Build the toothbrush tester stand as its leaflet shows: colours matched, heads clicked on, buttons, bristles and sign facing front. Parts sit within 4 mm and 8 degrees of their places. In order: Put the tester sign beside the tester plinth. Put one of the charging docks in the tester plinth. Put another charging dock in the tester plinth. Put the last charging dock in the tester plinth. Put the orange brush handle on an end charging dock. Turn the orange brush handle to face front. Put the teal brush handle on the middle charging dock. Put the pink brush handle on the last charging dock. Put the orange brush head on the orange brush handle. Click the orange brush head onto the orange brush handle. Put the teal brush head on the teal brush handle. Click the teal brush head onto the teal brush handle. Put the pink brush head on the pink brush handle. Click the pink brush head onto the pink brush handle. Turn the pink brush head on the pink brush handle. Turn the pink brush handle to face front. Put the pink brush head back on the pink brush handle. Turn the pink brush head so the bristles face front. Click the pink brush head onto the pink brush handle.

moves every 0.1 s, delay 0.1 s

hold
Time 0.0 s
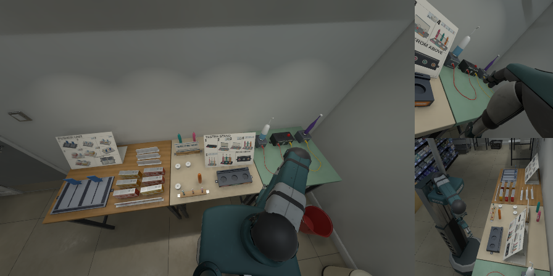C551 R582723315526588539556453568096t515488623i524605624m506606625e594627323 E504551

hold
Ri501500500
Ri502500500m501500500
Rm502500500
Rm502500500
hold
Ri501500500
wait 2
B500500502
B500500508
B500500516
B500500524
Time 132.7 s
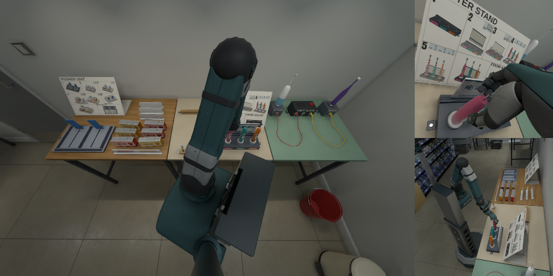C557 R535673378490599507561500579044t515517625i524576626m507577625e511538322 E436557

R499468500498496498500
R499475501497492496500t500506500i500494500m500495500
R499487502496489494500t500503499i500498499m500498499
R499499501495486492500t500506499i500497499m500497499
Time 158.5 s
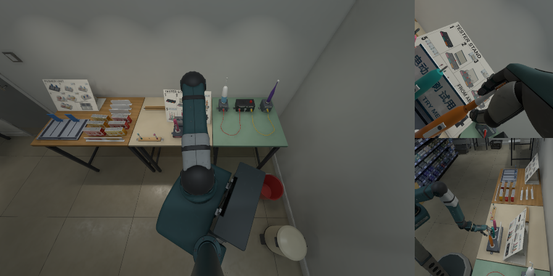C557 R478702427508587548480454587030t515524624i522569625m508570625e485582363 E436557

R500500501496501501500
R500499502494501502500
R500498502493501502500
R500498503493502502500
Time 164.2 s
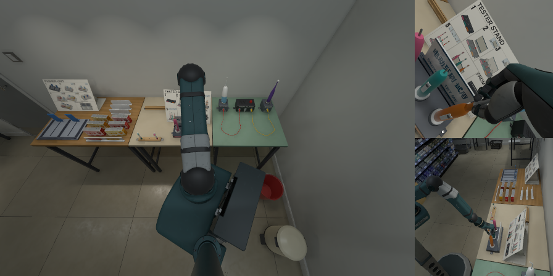C557 R476701431512599503476500597004t516533624i523552624m506551625e484572358 E436557

Rt499512496m499492495
Ri499496498
R500502499t499515495i499495497m499491494
R500505500t499513496i499496498m499491495
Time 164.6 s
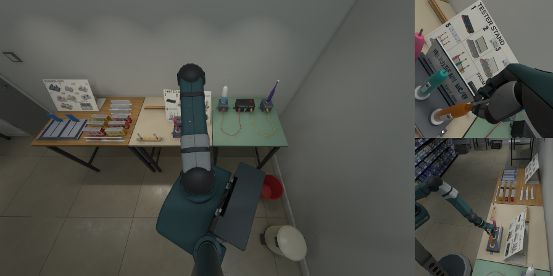C557 R476701431512599503476500597003t516533624i523551624m506551625e484572358 E436557

R500509500t499514496
R500512499t499515495i499495499m499490495
R500513499
hold
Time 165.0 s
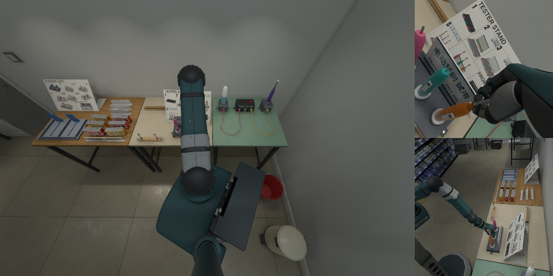C557 R476703431512599504476499597002t514534623i523551624m505551625e484574360 E436557

R500508499499500500500t503515495i498495497m501492496
hold
hold
R500507499
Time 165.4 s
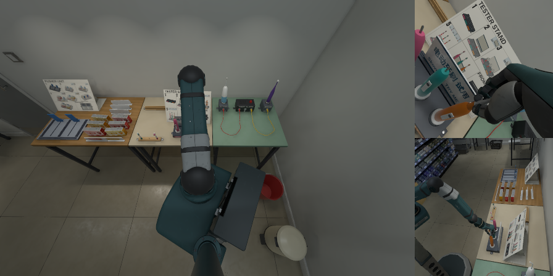C557 R476703431512599504476499597003t516534623i523552624m507551625e484574360 E436557

R500504499
R499501499t500511497i499495499m499493497
R499500499t500504499i500498500m499497499
Rt500499500i500501500m500501500
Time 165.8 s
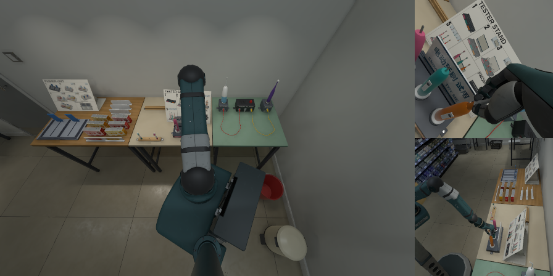C557 R476703431512599503476500597003t516534623i523552625m507552626e484574359 E436557

Rt500497500i500503499m500503499
Rt500495500i500505500m501505500
Rt500488500i500515500m500517499
Rt500488501i500515501m500519500
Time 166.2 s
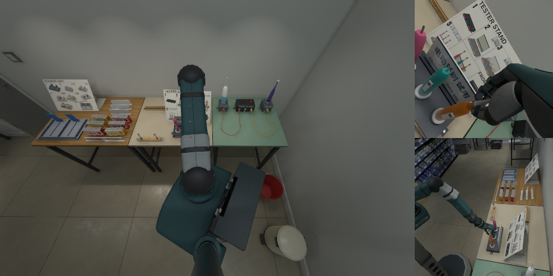C557 R476703430512599503476500597011t516530623i523556624m507556625e484573359 E436557

Rt500495501i500511501m499512500
Rt500501501
Rm500499500
hold
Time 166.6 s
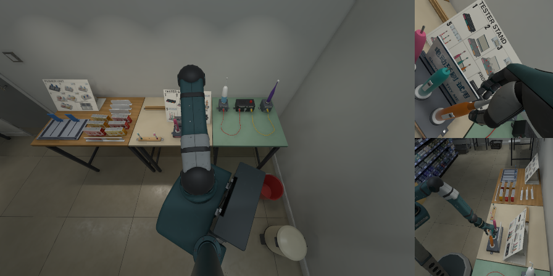C557 R476703430512599503476500597032t516523625i523570626m506570625e484573359 E436557

Rm500499500
R500500500
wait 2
R500492497
R501483495
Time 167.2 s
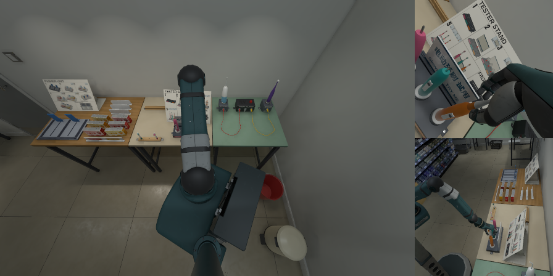C557 R476703430512599503476500597031t516524625i523570626m506569625e484574359 E436557

R501473496
R500466497
R500466499
R500471500
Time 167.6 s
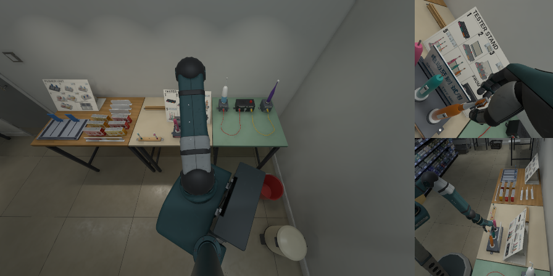C557 R477690429512599503476500597031t516524625i523570626m506569625e484564354 E436557

R500477500
R500484500
R500492500
hold
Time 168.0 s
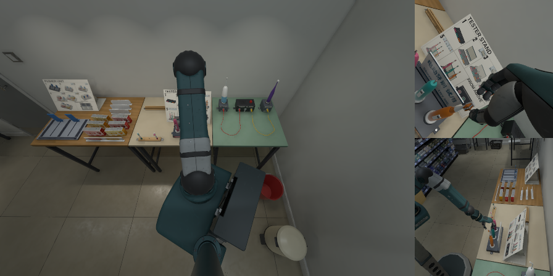C557 R477681429512599503476500597031t516524625i523570626m506569625e485557349 E436557

hold
hold
R500497500500501501500
R500494500500502502500
R501496500500502501500
